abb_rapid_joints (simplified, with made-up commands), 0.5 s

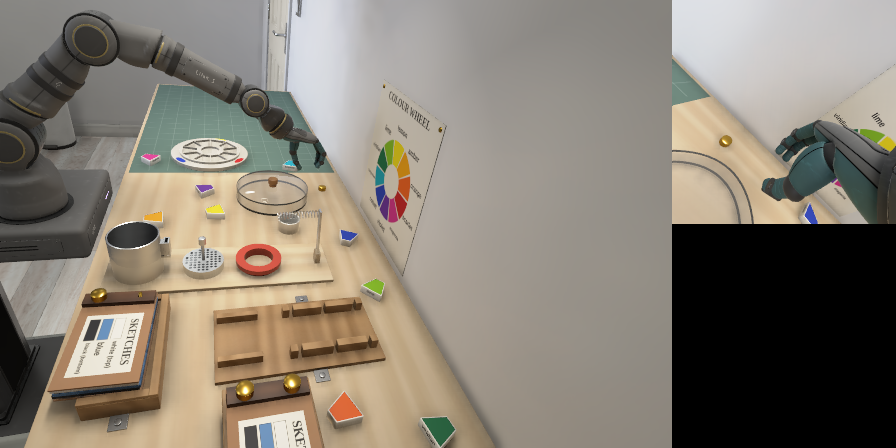R joints -6 35 -4 81 -5 15 10, 676 33 916, 21 0 -98, 98 -3 21, 33, tips 13 16 105, 20 62 105, 5 63 106. Torso joints 467. Base. Camera 437 -879 1350, 29 79 -54, 95 -27 13
MoveAbsJ [-6.0,35.3,-4.5,80.8,-4.9,14.9,9.6], v10, fine, tool0;
g_MoveTo 33.5;
Set_thumb [12.6,16.3,104.6];
Set_index [19.9,62.0,105.4];
Set_middle [5.2,62.7,105.5];
Set_torso [467.4];
Set_base [0.0,0.0,0.0];

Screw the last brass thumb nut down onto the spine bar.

MoveAbsJ [-7.7,58.9,-1.2,49.8,-4.3,23.6,8.4], v300, fine, tool0;
g_MoveTo 33.4;
Set_thumb [13.2,16.4,104.6];
Set_index [19.9,62.2,105.6];
Set_middle [5.2,63.0,105.5];
